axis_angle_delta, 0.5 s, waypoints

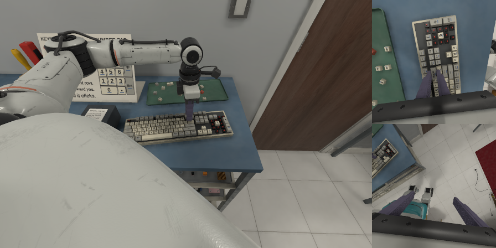R 314 -200 1265, 0 0 -100, 0 -100 0, 128. L 461 326 900, 0 0 -100, -66 -75 0, 17. Base. Head 41 49. Camera 129 52 1337, 50 44 -75, 66 -75 0

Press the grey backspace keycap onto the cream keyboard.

right position: 0.0 0.0 0.0; rotation: 0.88 0.33 -0.33 0.1
left position: 0.1 0.1 -0.5; rotation: 0.32 -0.19 -0.93 0.9; gripper: 3.2
base: 0.0 0.0 0.0
